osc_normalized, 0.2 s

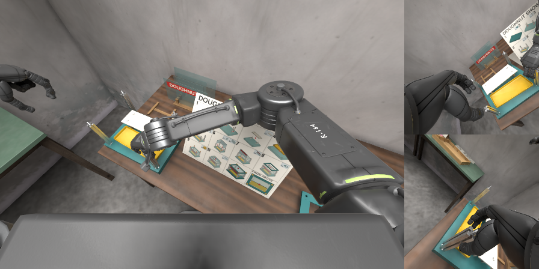R 347 202 173, 0 2 -100, 43 90 2, 40, tips 13 13 105, 20 66 105, 6 65 105, -9 35 55, -18 33 49. L 391 411 388, -1 0 -100, -91 42 1, 40, tips 12 -13 104, 20 -65 105, 6 -65 105, -8 -34 55, -18 -33 50. Base. Head 0 58. Camera 121 3 668, 52 0 -85, 0 -100 0

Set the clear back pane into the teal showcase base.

[0.003, -0.005, 0.140, 0.012, 0.002, 0.000, 0.01, 0.000, 0.000, 0.000, 0.000, 0.000, 0.000, 0.000, 0.000, 0.000, 0.000, -0.005, 0.007, 0.000, 0.000, 0.000, 0.000, 0.000, 0.000, 0.000, 0.000, 0.000, 0.01, 0.000, 0.000, 0.000, 0.000, 0.000, 0.000, 0.000, 0.000, 0.000, 0.000, 0.000, 0.000, 0.000, 0.000, 0.000, 0.000, 0.000, 0.000, 0.000, 0.000]
